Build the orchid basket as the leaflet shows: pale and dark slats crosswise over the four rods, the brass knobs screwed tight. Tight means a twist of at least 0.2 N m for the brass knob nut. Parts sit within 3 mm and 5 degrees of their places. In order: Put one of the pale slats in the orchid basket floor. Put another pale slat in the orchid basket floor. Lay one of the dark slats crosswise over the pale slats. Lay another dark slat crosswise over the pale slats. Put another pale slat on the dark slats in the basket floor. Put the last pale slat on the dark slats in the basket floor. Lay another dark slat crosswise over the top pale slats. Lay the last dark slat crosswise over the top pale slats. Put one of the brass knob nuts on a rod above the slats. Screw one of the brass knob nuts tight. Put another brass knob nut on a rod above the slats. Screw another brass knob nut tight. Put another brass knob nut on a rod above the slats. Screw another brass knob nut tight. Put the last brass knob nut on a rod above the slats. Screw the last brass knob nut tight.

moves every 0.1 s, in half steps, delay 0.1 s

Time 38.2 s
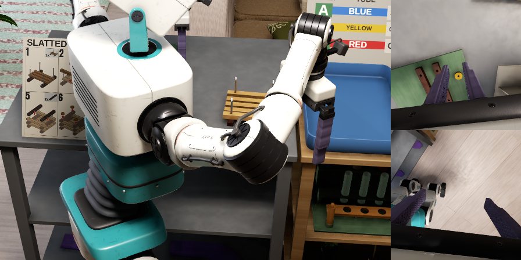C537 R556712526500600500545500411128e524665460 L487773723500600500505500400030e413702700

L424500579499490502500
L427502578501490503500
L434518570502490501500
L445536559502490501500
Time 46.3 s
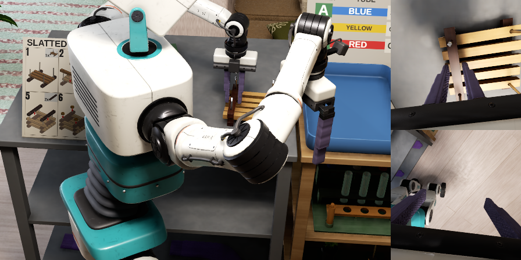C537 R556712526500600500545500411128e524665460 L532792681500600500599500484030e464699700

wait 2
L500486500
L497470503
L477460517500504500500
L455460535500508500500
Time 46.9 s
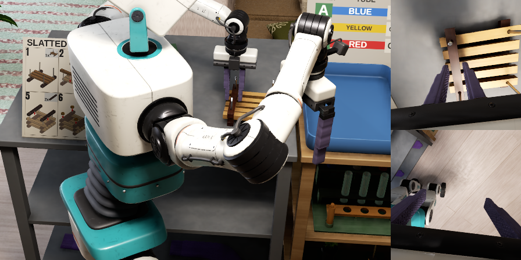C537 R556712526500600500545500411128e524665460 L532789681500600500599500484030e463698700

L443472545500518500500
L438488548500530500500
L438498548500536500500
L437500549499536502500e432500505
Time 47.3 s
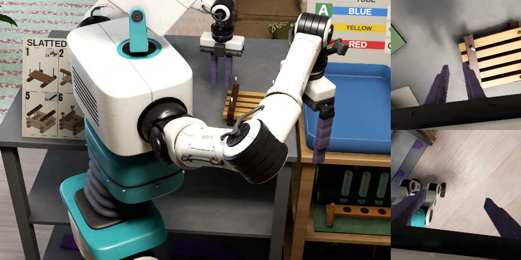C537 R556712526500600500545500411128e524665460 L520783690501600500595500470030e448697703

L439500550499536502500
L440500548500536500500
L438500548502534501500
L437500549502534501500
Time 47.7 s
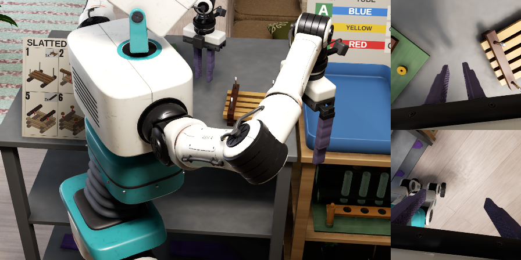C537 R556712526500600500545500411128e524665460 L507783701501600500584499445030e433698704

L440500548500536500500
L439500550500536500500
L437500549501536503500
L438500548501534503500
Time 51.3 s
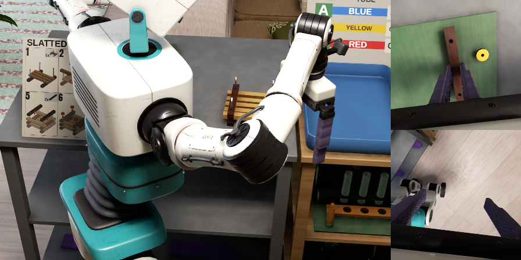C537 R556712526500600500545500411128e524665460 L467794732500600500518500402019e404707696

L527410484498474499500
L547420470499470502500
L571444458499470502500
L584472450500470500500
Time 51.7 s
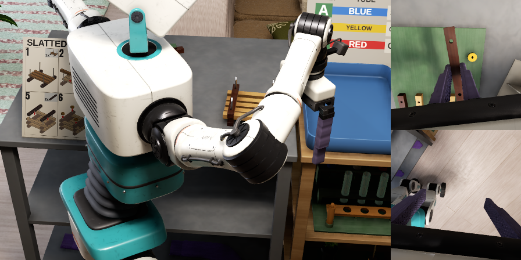C537 R556712526500600500545500411128e524665460 L473776729500600500535500406019e405706697

Re501500498 L590490446500470500500e564472523
L593498444498468499500
L594496447501468498500
L590502446500468500500
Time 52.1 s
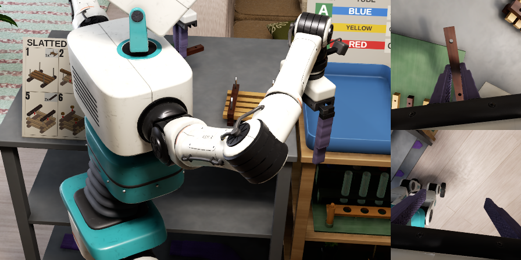C537 R556712526500600500545500411128e524665460 L492772717500600500556500417019e419700702

L590500446499470497500
L593500444499470497500
L593500444501468498500
L593500444500468500500e593480491
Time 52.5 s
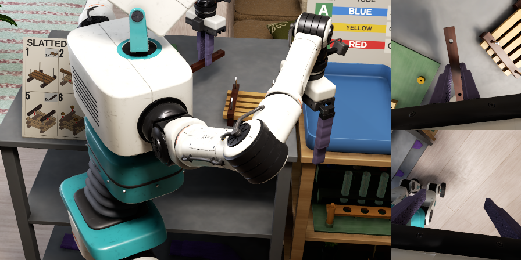C537 R556712526500600500545500411128e525665460 L512772705500600500574500432019e437696704

L592500446500470500500
L592498446501470498500
L590500446501470498500
L590500446499468497500
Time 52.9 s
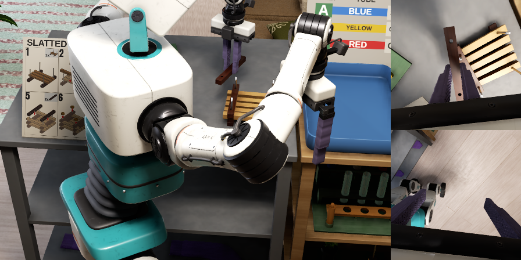C537 R556712526500600500545500411128e524665460 L532772693499600500587501452019e459693701

L592500446501470498500
L588502447501470498500
L577506453501474498500
L562512465501480498500
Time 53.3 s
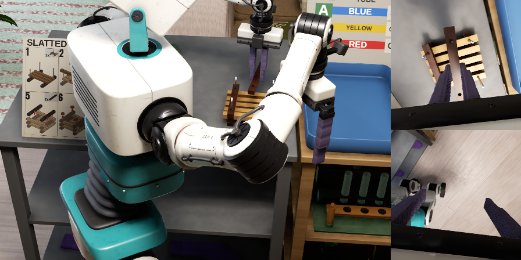C537 R556712526500600500545500411128e524665460 L552772681500600500596500473019e479693692

L540514478501488498500
L519514488501494498500
L508508496
hold
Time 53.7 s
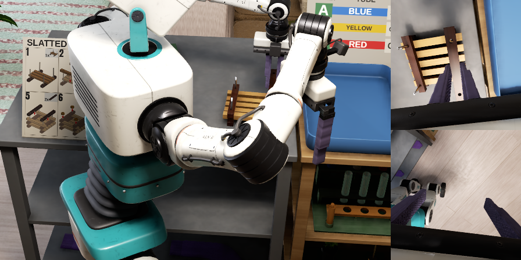C537 R556712526500600500545500411128e525665460 L561775676500600500599500484019e488695686

hold
hold
L499504502
L499508502
L500510500
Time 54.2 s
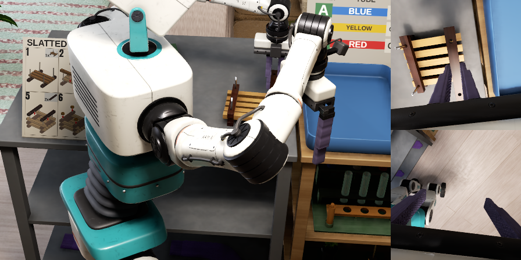C537 R556712526500600500545500411128e525665460 L561776676500600501599500484019e488696686

L500510500
L500510500
L500510500
L500508500
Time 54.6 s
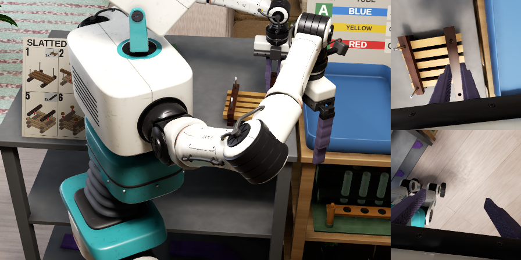C537 R556712526500600500545500411128e525665460 L561778676500600501599500484019e488697686

L500508500
L500510500
L500510500
L500508500
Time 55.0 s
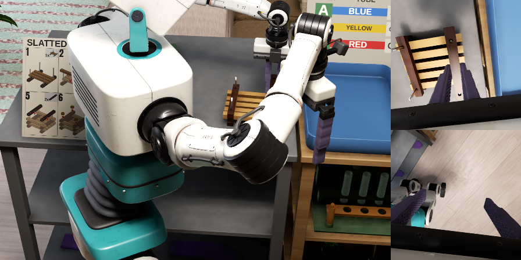C537 R556712526500600500545500411128e525665460 L561780676500600501599500484019e488698686

L500508500
hold
hold
hold
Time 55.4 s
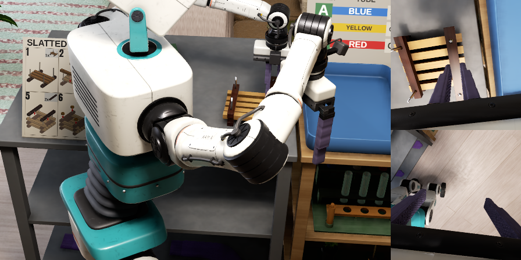C537 R556712526500600500545500411128e525665460 L561782676500600501599500484019e488699685

L500512500
L500526500e506504496
L500538500e508510495
L502540501500500500500e503520497
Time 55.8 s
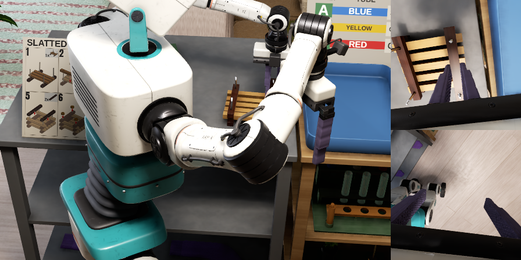C537 R556712526500600500545500411128e524665460 L561785676500600500599500484019e489699685

L500534500e505522498
L500522500500500500511e503514499
L500510500e503506499
hold
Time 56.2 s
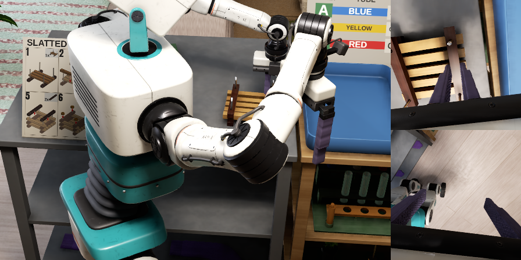C537 R556712526500600500545500411128e525665460 L561792676500600500599500484019e490703684

hold
hold
hold
hold
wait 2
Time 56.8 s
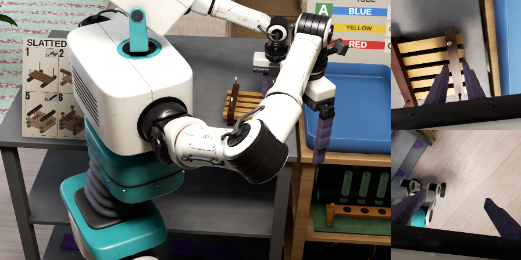C537 R556712526500600500545500411128e525665460 L561792676500600500599500484030e490703684

Re500502500 Le496518505
Le493534506
Le492534505
L500500500e492528504
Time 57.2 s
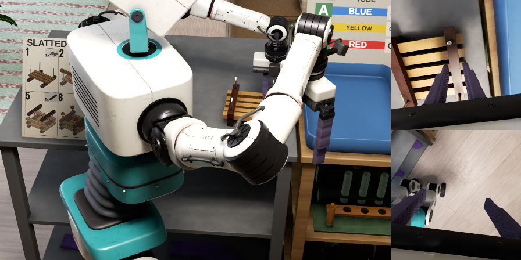C537 R556712526500600500545500410128e525665460 L561792676500600500599500484030e489707685

Le500518500
hold
hold
hold
L500484500
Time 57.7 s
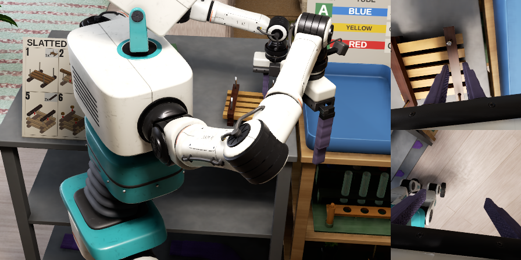C537 R556712526500600500545500411128e525665460 L562792676500600500599500484030e488711685

L493466502
L464456512498504499500
L429458525498510499500
L405474533500518500500
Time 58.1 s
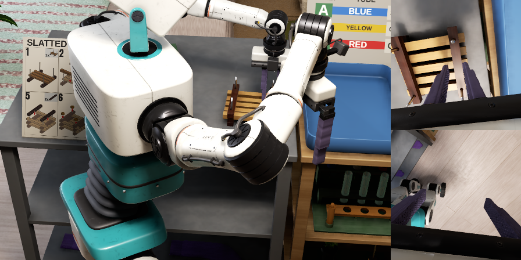C537 R556713526500600500545500411128e525665460 L558786677500600500598500482030e485708689

L396490534499524502500
L394498534499528502500
L393500536499528502500
L393500537499528502500
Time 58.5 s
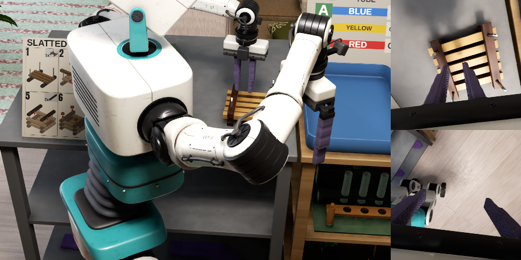C537 R556712526500600500545500411128e525665460 L537782684501600500594499467030e464705700

L393500536499528502500
L393502536499528502500
L393502536499526502500
L393500536499526502500
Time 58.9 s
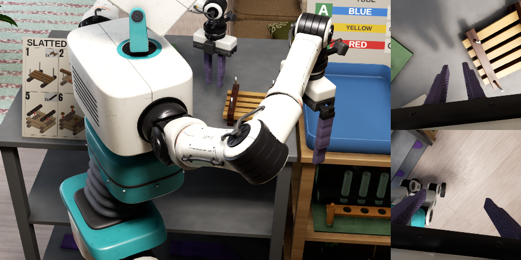C537 R556712526500600500545500411128e525665460 L514782692501600500585499448030e440705704

L394500534499528502500
L394500534499528502500
L393500536499526502500
L395500536499526502500
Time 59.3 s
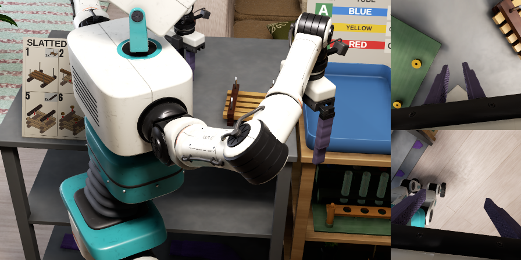C537 R556712526500600500545500411128e525665460 L491782700501600500573499431030e416705701

L396502534501528503500
L396500534501528503500e412502449
Re500502500 L395500536500528500500e418506445
L395500536500528500500e426502441
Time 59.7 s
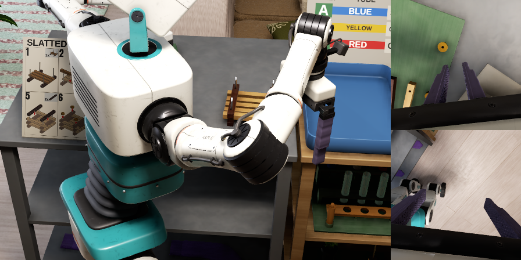C537 R556713526500600500545500410128e525665460 L468783707500600500557500418030e395705691

L393500536499528502500e436498442
L393500536499528502500e446498444
L396500534501528503500e450500444
L396500534502528501500
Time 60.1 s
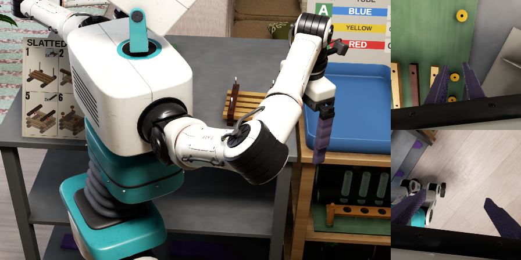C537 R556712526500600500545500411128e525665460 L445782715501600499539499408030e380705678

L398502535499526502500
L412512530499522502500
L434520523502520501500e485502477
L464524512502514501500e493506491
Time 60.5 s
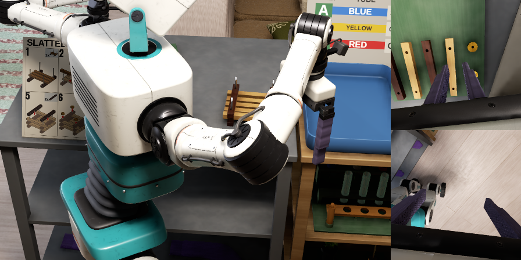C537 R556712526500600500545500411128e525665460 L423784722500600499520499402030e373704668

Re500502500 L488524504e500506500
hold
L500504500
hold
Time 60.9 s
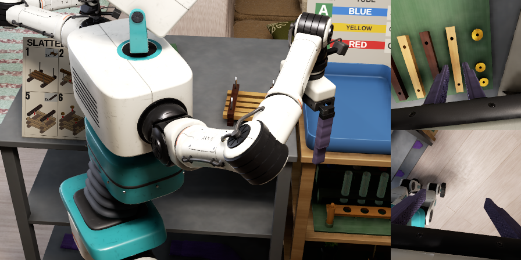C537 R556712526500600500545500411128e525665460 L418788724500600500514500401030e372705667

hold
L502512501
L504524501500502500500
L504536501
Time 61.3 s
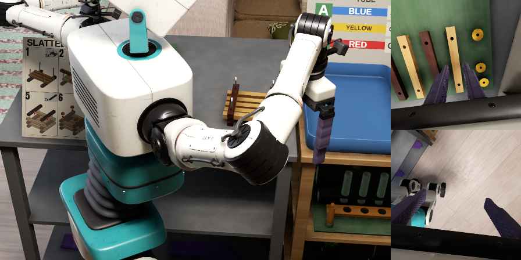C537 R556712526500600500545500411128e525665460 L418789724500600500514500401030e372705667

L503542499
L501534498
L500522500
hold
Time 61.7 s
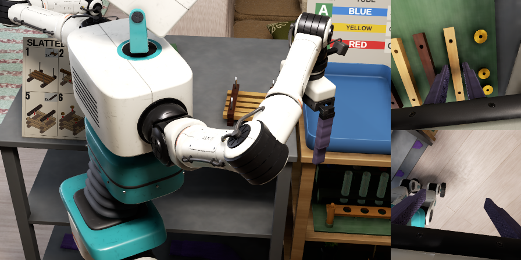C537 R556712526500600500545500411128e525665460 L419797724500600500513500401030e373706669

hold
hold
L500500500500500500470
hold
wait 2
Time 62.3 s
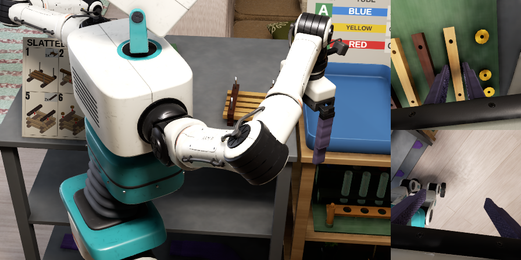C537 R556712526500600500545500411128e525665460 L419798724500600500514500401030e373706670

hold
hold
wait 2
L500484500e495504492
L500464500e495502492
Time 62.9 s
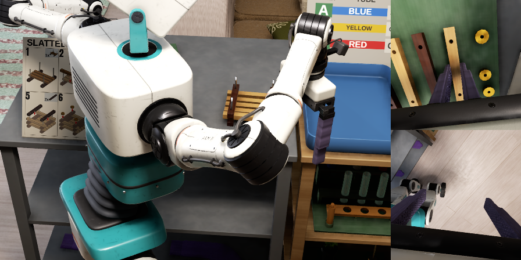C537 R556712526500600500545500411128e525665460 L419798724500600500514500401019e373706670

L503434499500502500500e495494492
L510412497500504500500e493488491
L531410492500504500500e501490504
L554422486497506501500e511494521
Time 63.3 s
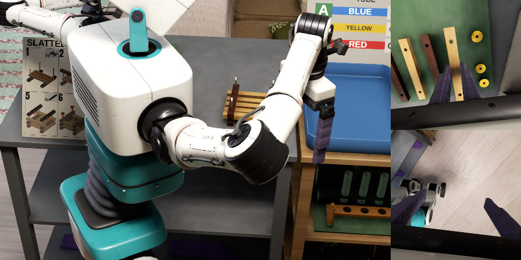C537 R556712526500600500545500410128e525665460 L421782724500600501512501401019e372704667

L582446481497508501500e525498541
L597472478498506499500
L603490476500506500500
L605498475500506500500
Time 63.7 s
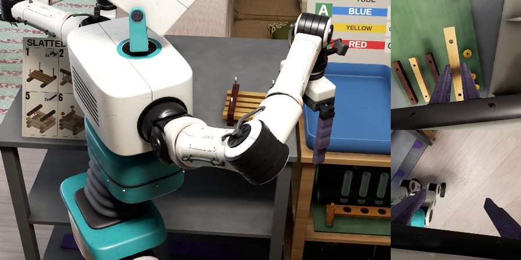C537 R556713526500600500545500410128e525665460 L439772719500600500507500400019e379703677

L607500475500506500500
L605500475499508497500
L605500475499508497500
L604500476501506498500
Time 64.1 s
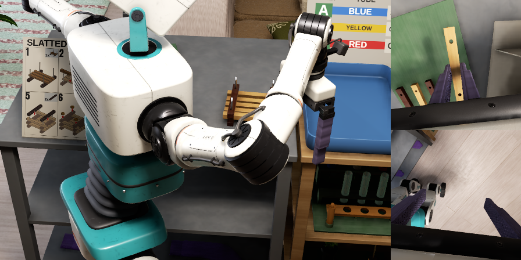C537 R556712526500600500545500411128e525665460 L459772714499600500503500400019e389703687

L604500476500506500500
L604500476500506500500
L605500475501506498500
L605500475501506498500
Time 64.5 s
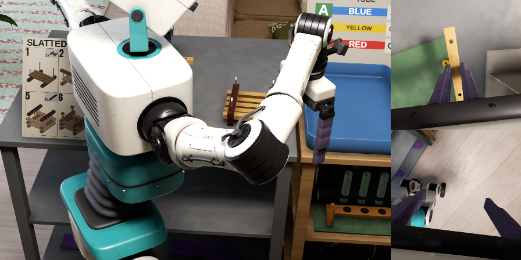C537 R556712526500600500545500411128e525665460 L482772709499600500498500400019e408704698

L604498476501506498500
L604498476501506498500e599498519
L604500476501508498500e600494511
L604500476501508498500e601496503
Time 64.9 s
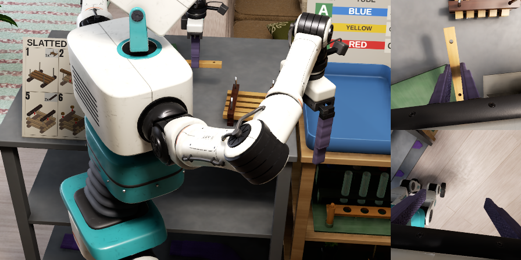C537 R556712526500600500545500411128e525665460 L504772704499600500493500400019e430705704

L603500474501506498500
L604500476501506498500
L604500476501506498500
L600502477501506498500
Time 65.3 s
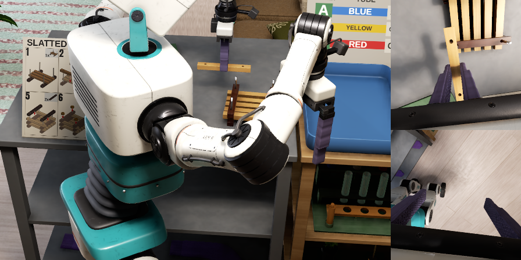C537 R556712526500600500545500411128e525665460 L527772698499600500488500401019e453705703

L586506480501506498500
L569512485
L544514490501502498500
L523514496
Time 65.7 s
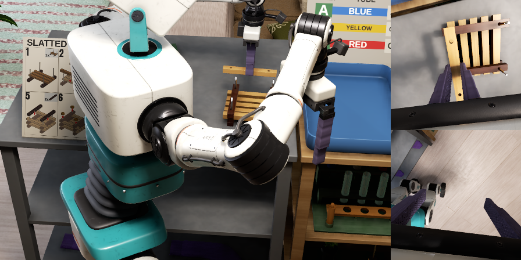C537 R556712526500600500545500411128e525665460 L546774694499600499485499401019e472706697

L509510499
hold
hold
hold
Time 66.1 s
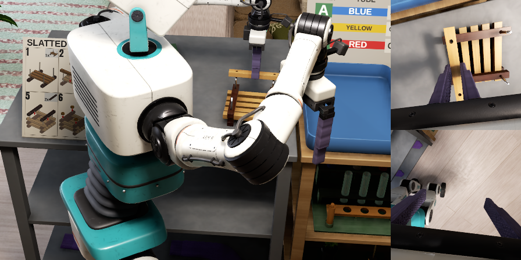C537 R556712526500600500545500411128e525665460 L549776693500600500484500401019e474707695

L498502499
L498506499
L498510499
L498510499
L500510500
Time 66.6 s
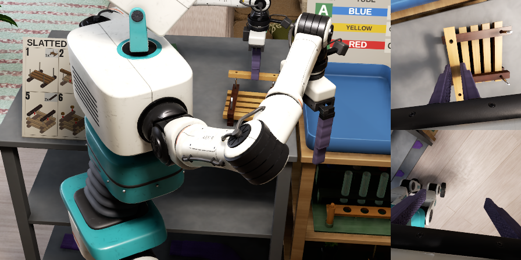C537 R556712526500600500545500411128e525665460 L549777693500600500484500401019e474707695

L500510500
L500512500
L500512500
L500510500
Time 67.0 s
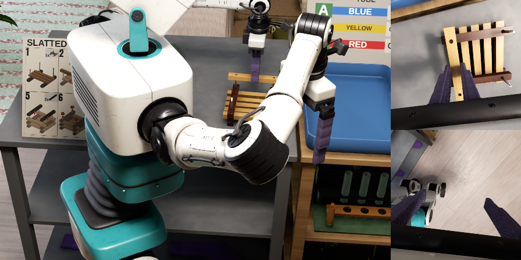C537 R556712526500600500545500411128e525665460 L549779693500600500484500401019e474708695

L500510500
L500508500
hold
hold
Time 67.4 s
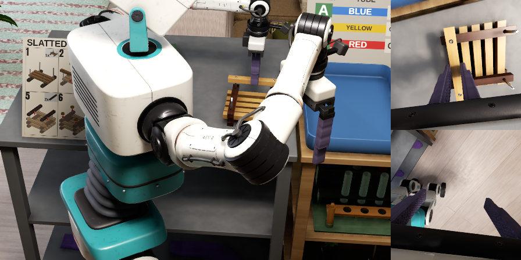C537 R556712526500600500545500411128e525665460 L549782693500600500484500401019e474709695

hold
L500514500
L500528500
L500532500
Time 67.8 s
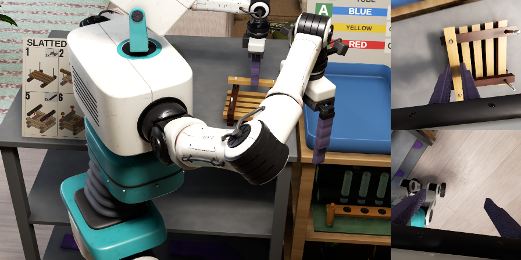C537 R556712526500600500545500411128e525665460 L549784693500600500484500401019e474709695

L500524500500500500511
L500514500
hold
hold
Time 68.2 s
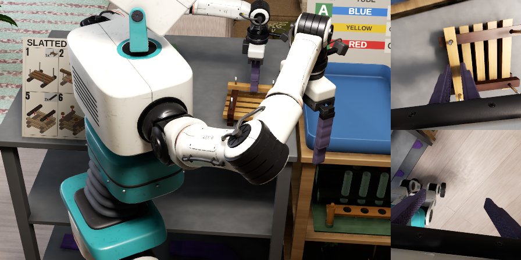C537 R556712526500600500545500411128e525665460 L549788693500600500484500401019e475712695

hold
hold
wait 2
L500482500
L497460501
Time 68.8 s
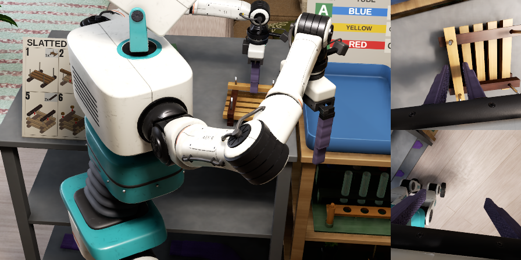C537 R556712526500600500545500411128e525665460 L549787693500600500484500401030e475711695

L485436505
L470424512
L439442527
L412470538
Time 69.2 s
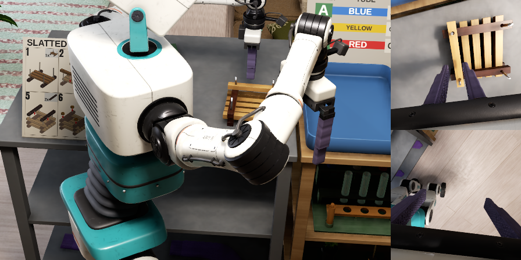C537 R556713526500600500545500411128e525665460 L542773696500600500484500401030e467706699

L399490544e401488532
L396498545500498500500
L396500545499494502500
L397500543499492502500
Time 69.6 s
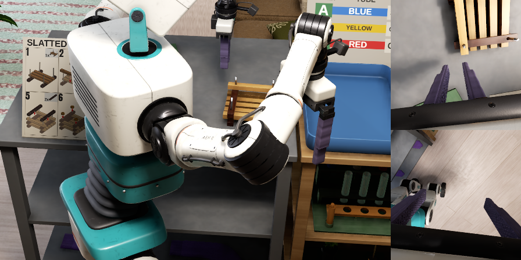C537 R556712526500600500545500411128e525665460 L522772705501600500485501401030e450704703

L397502543499492502500
L396500545499494502500
L396500545499494502500
L397500543499494502500
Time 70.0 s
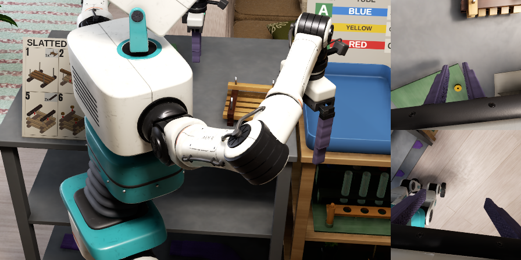C537 R556712526500600500545500411128e525665460 L500772714500600500491500400030e428704704

L399500544499492502500
L399500544500492500500
L396500545500494500500
L396500545499494502500
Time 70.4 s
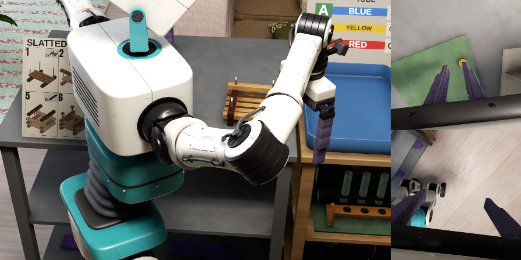C537 R556712526500600500545500411128e525665460 L477772724501600500496500400030e409704699

L398500546499492502500
L398502546500492500500e443500469
L397500543502494501500e450504469
L397500543501494503500e458504470
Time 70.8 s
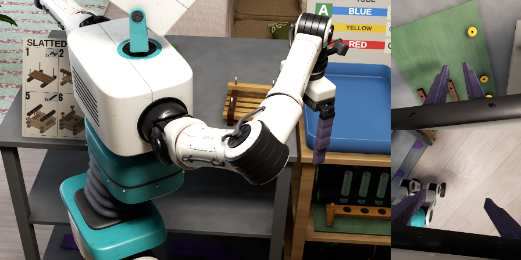C537 R556712526500600500545500411128e525665460 L452772735501600500502500400030e392704689

L398500546499492502500e463500472
L398500546500492500500e470500476
L397500543502494501500e476500478
L399504542501494503500e482500485
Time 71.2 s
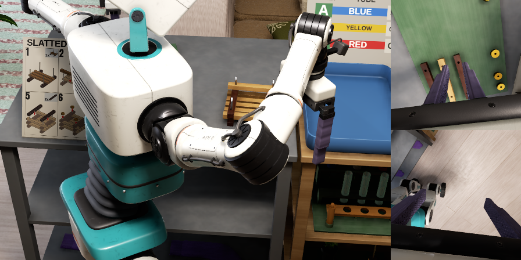C537 R556712526500600500545500411128e525665460 L433772744501600500506499400030e387704685

L411520540501492503500e490500492
L428540533502492501500e496500499
L459558519502494501500e499502502
Re502500501 L485566505502496501500e505506504
